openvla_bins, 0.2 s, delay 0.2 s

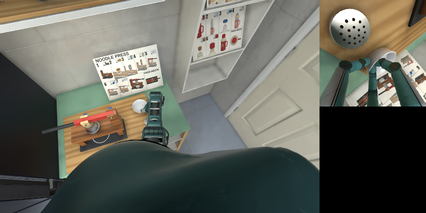R -98 19 967, -53 7 85, -63 -69 -34, 4, tips 0 -16 152, 8 5 152, -4 2 153. Base. Camera 890, 0 -50 -87

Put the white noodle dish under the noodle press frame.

128 120 112 128 129 129 0 128 128 128 128 128 128 128 128 128 128 128 128
